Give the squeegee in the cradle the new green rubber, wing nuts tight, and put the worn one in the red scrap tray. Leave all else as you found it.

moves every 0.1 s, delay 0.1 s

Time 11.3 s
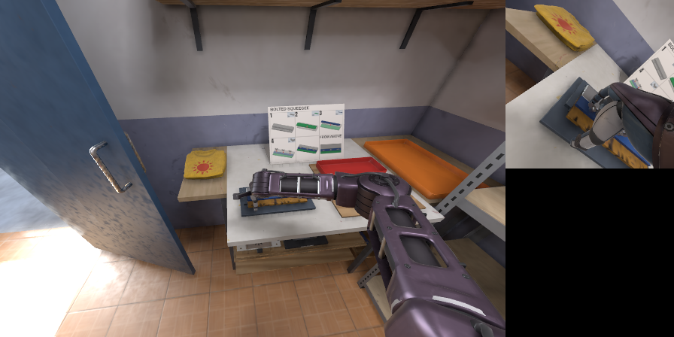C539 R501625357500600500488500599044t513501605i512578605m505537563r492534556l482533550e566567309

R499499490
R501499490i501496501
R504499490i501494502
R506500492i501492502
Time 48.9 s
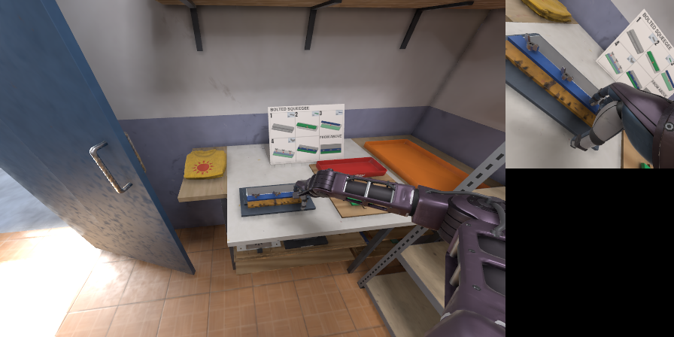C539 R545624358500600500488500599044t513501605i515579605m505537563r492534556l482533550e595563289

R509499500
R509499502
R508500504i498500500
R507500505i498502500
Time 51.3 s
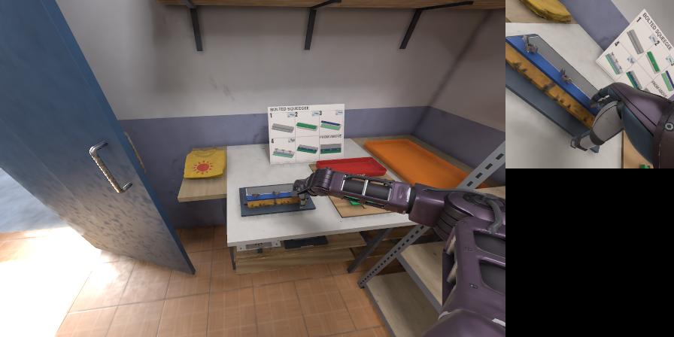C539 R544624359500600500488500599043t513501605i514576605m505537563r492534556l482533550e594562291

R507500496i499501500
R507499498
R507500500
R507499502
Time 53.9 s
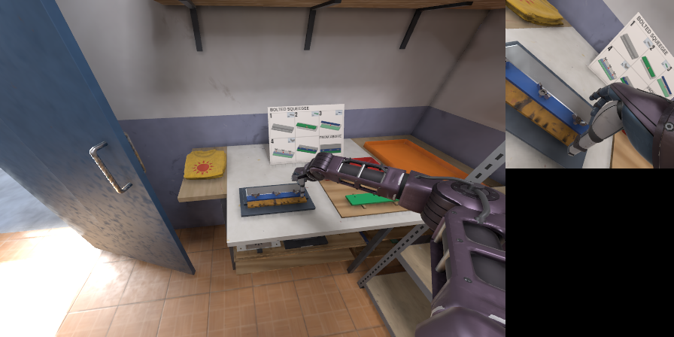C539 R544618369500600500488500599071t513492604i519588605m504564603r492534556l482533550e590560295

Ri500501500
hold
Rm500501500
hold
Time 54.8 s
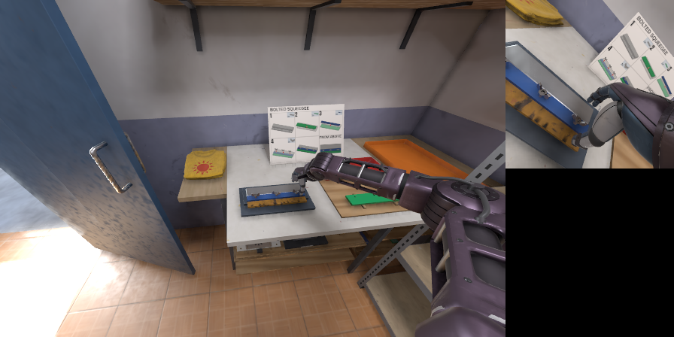C539 R545618369500600500488500599060t513505604i520577605m505578605r492534556l482533550e590560295

Rt500513500i500488500m500488500
Rt500504500i500488500m500488500
Rt500502500i500495500m500495500
Rt500502500i500496500m500495500
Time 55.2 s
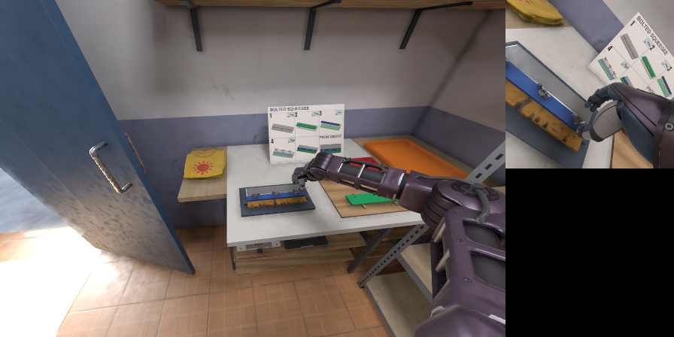C539 R544618369500600500488500599032t513518605i520562605m505563605r492534556l482533550e590560295

Rt501511498i500495499m500495499r500500499l500500499
Rt500502500i500498500m500497500l501500500
Rt501511497i499494498m500494498l500500499
R499502500500503500500t499497500i500501500m500501500l500500501
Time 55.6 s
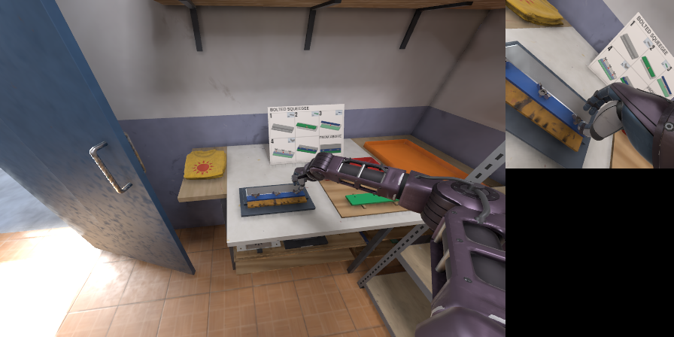C539 R544618369500600500488500599020t513524604i520557605m505557605r492534555l482533550e590560295

R500508501500510500500t500496501
R500513502500513500500r500500501
R499515501500509500500t500497501
R499514500
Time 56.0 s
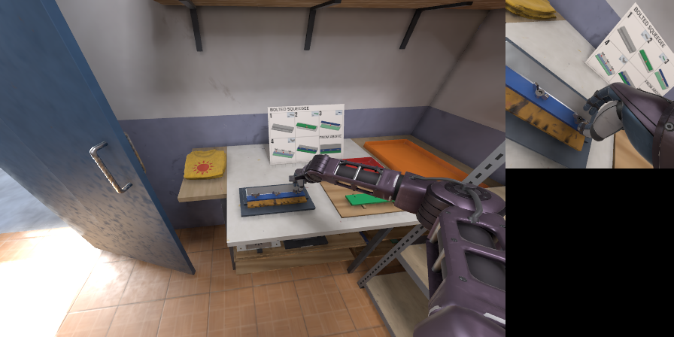C539 R545620370500600500498500600023t513521604i520557605m505558605r492534555l482533550e589561296

R499511499
R499507499
R499503499
hold
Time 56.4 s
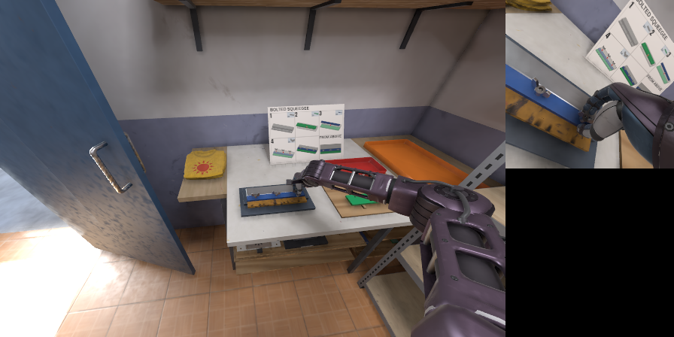C539 R545625370500600500501500600024t513521605i520557605m505558605r492534556l482533551e588564297

hold
Rt500506500i500497500m500496500
hold
Ri500496500m500496500
Rt500505500i500496500m500496500
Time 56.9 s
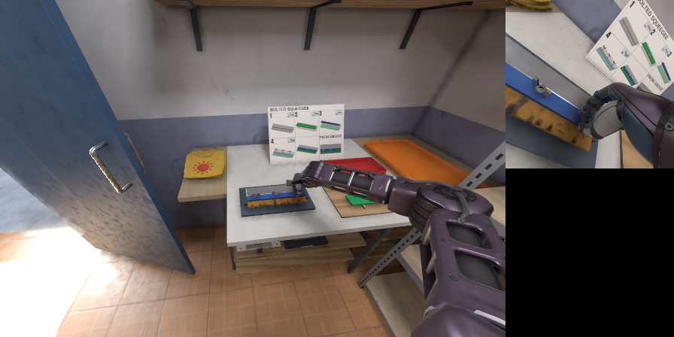C539 R545625370500600500501500600018t513525605i520555605m505555605r492534556l482533551e588564297

Rt500504500i500496500m500496500
Rt500505500i500496500m500496500
Rt500499499i500496500m500496500
Rt500499499i500496500m500496500
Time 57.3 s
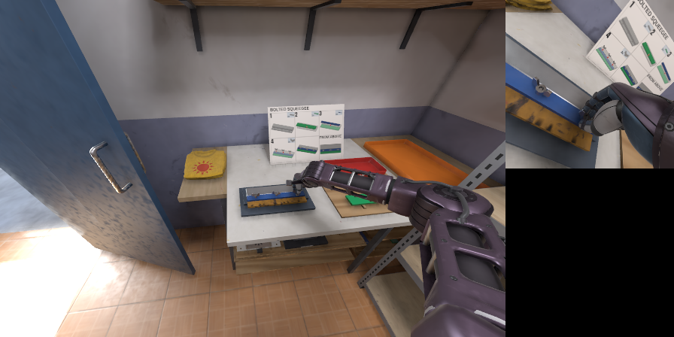C539 R545625370500600500501500600010t513528605i520551605m505551605r492534556l482533551e588564297

Ri500501500m500495500
Rm500495500
Rt500503499i500498499m500500499
Rt500509498i499495499m500498498r500500498l501500498
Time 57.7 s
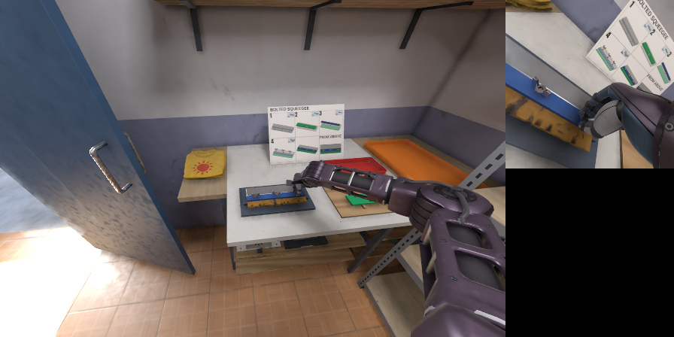C539 R545625370500600500501500600010t513526604i520550605m505547606r492534556l482533551e588564297

R499499499500499500500t500508498
R499499499500487500500t501508498r500500497
R499500499500473500500t501509497i499495498m500496498l501500498
R499500498500464500500r500500498
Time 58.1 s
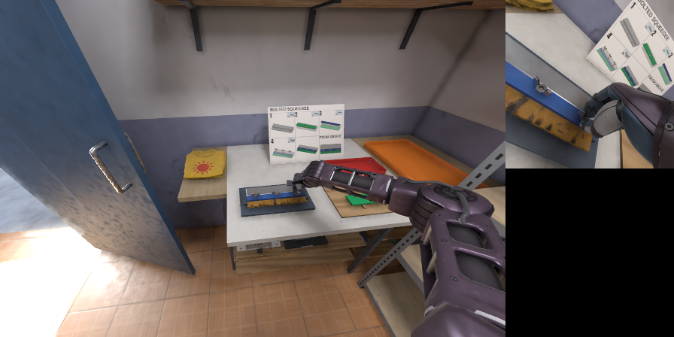C539 R545625370500600500496500600007t512528604i520549605m505547605r492534554l482533549e588564296

R499499498500463500500t502511497i499494498m500495498r500500498l500500498
R499497499501472500500t502512497i499493498r500500498l500500498e501496500
R499495499501482500500t503513496i499491497m499494497r500500498l500500498
R499492499m499494497r500500498l500500498
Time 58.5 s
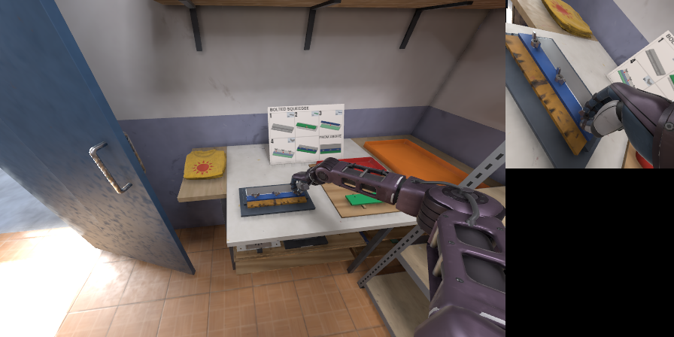C539 R545625370500600500453500588006t512529604i520549605m506547605r492533551l482533546e589563295

R499491499500497500500t502508497i499494498m499496498r500500498
R499493499m500497499r500501498l500501498
hold
Rr500501499
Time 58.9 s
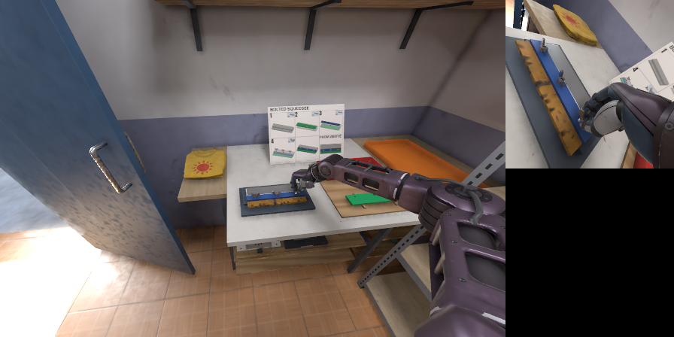C539 R545623370500600500446500584006t513529604i521549605m505546604r492534549l482533544e590561295

hold
hold
R499493499500503500500r499501499l500501499
R501487499500507500500
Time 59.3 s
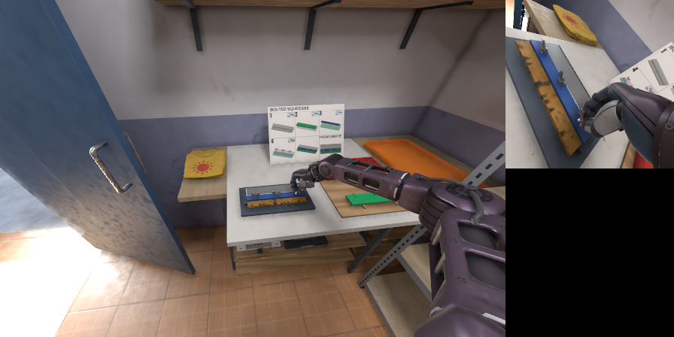C539 R545622370500600500447500585006t513529604i520549605m505546605r492534548l482534543e590561295

R511483503500511500500
R524486507500513499500
R538496513500514500500
R547509515500514500500
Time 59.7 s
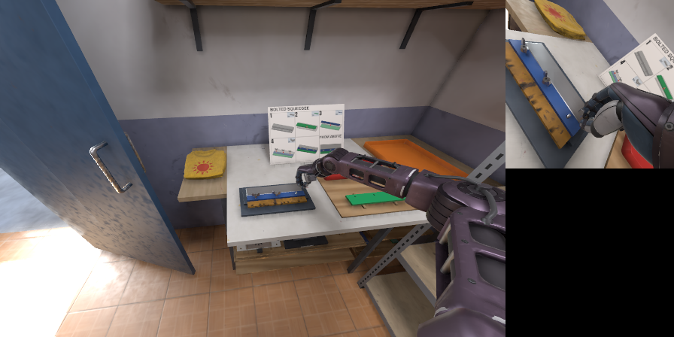C539 R551617372500600500459500591006t513529604i520549605m505546605r491535547l482535543e591559294

R547525515500514500500
R540535513500515499500t502510497i498493497r500501500
R524537508500514499500t502512496i498492497m500496498e492514506
R512532503501514499500t502513496i498491497e493509505
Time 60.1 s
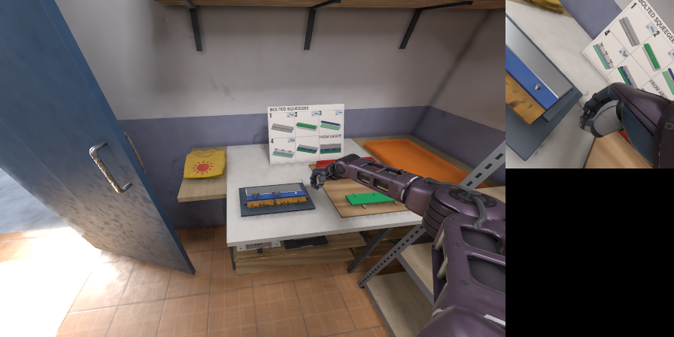C539 R568627378500600499478501598006t513529604i520549605m505546605r491536547l482535543e591563294

R502522501
R500514499501504500500t502513496i498490497m500495498
R499507499t502509497i498492497m500497499
hold
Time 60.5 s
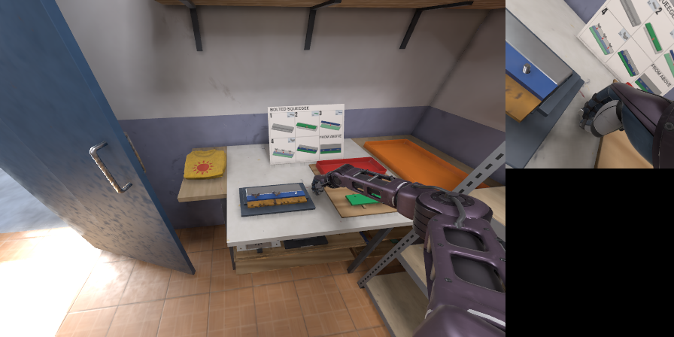C539 R570636378500600500488500599005t513529604i520548606m506546605r491536547l482535543e589566295

hold
hold
Rt501505499i499496499m500499500
Rt500501500i501500500m500501500
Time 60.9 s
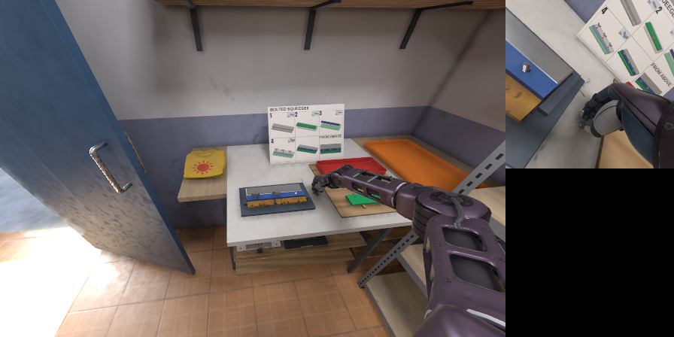C539 R570636379500600500488500599006t513528604i520548605m506546605r491536547l482535543e589567295

Rt500498500i500502500m500502500
Rt500496500i500504500m500504500
Rt500492500i500510500m500511500r500500501l500500501
Rt500491500i500510500m500511500r500499504l501497502
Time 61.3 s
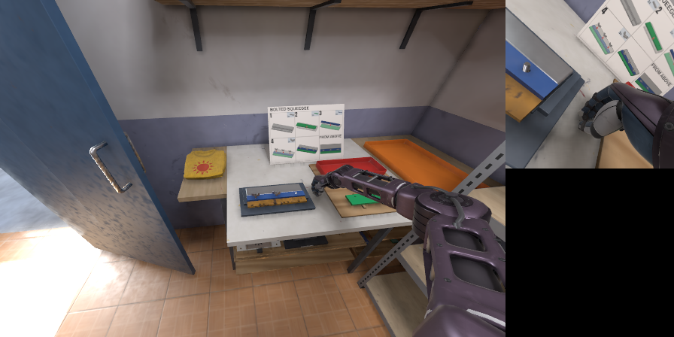C539 R570636379500600500488500599012t513525604i520551605m506549605r491536547l482535543e589567295

Rt500492500i500509500r500499503l500499504
Rt500497500i499506499m500503500r500498505l501498504
R499495499t500502500r500499504l500500505
R499488499t500504500i500501500r500499504
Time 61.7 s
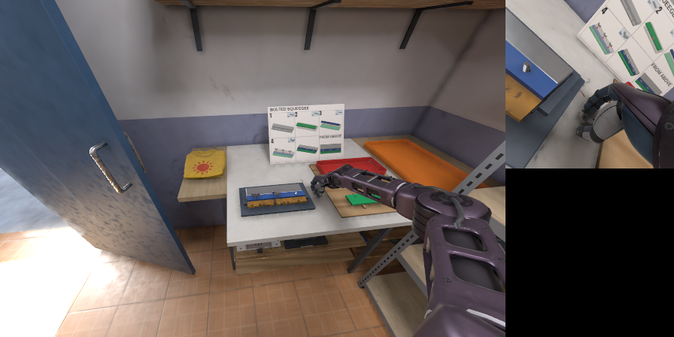C539 R570636379500600500488500599030t513517604i520561605m506558605r491534552l482533547e589567295

R497478498500502500500t500510499i500496500m500497500r500500502l500500502
R492471497500504500500t501514497i500492500m499495499r500500498l501501498
R482468495500506500500t500499500i500497500m500500501r500500501l501500501
R469468492500507500500m500502501l500500501
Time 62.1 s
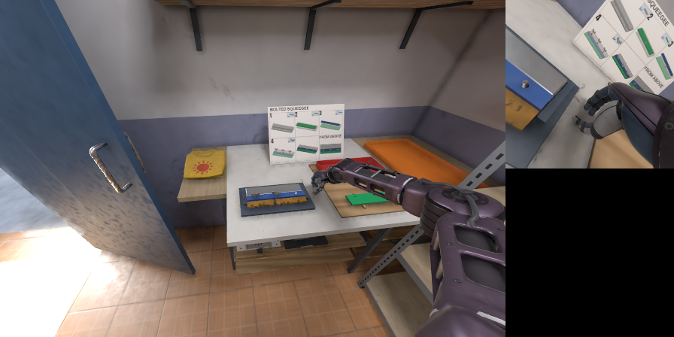C539 R568628378500600500492500600015t513529603i519557605m505555604r491534554l482533548e590564294

R457472489500507500500r500500502
R450479487500507499500m500501500e491488509
R447486487500507499500e486491512
R445492486500507500500e481494516
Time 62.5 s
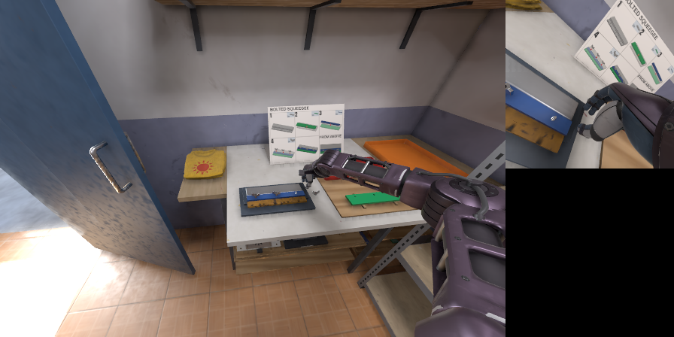C539 R552618374501600500501500600024t513521604i520558605m505558605r491534555l482533550e590558296

R445497486499507501500
R445502486500507500500
R452507488500507500500
R464511491500507500500
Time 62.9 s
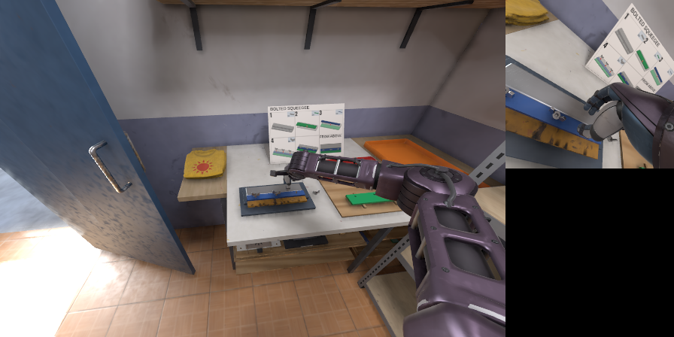C539 R531617369500600500511500599024t513521604i520558605m505558605r491534555l482533550e581557302

R479513494500505500500
R490514496500503500500
R497513498
R500511499
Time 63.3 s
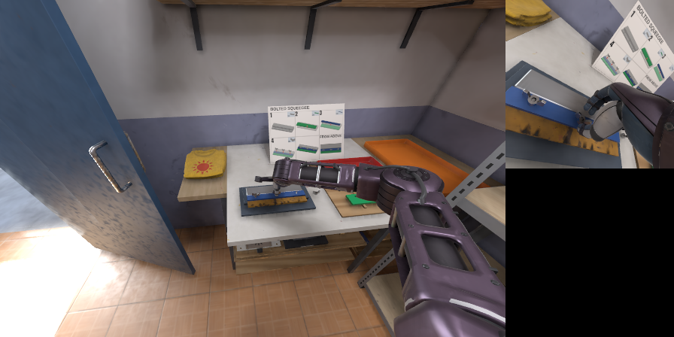C539 R524622367500600500517500599024t513521604i520558605m505558605r491534555l482533550e574560306

R500507499
hold
hold
hold
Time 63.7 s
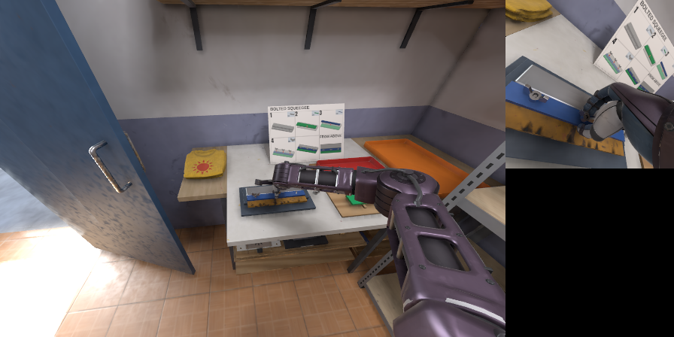C539 R524625367500600500517500599024t513521604i520558605m505558605r491534555l482533550e574562306

Rt500505500i500496500m500495500
hold
Rm500495500
Rt500504500i500496500m500494500
Rm500495500
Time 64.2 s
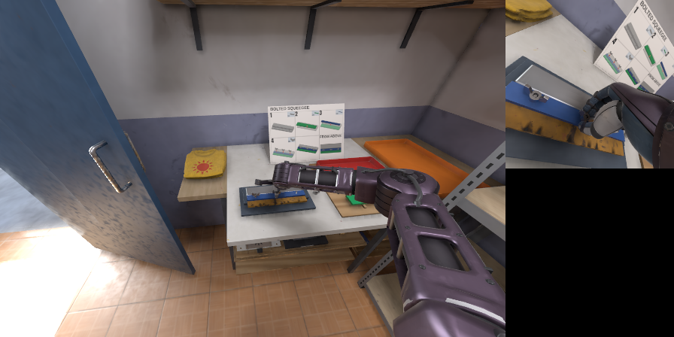C539 R524625367500600500517500599015t513526604i520554605m505553605r491534555l482533550e574562306

Rt500503500i500496500m500494499
Rt500504500i500496500m500494499
Rt500499500i500496500m500499500
Ri500496500
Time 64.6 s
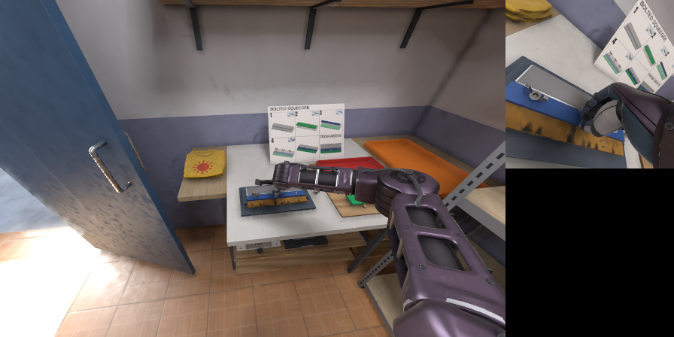C539 R524625367500600500517500599008t513528605i520550605m505547606r491534555l482533550e574562306

Rt500505499i500499500m500497499
Rt501512497i499498499m500494498r500500498l501500498
Rt501510497i499497498
R499499499500492500500t501510497i499495498m499495497r500500497
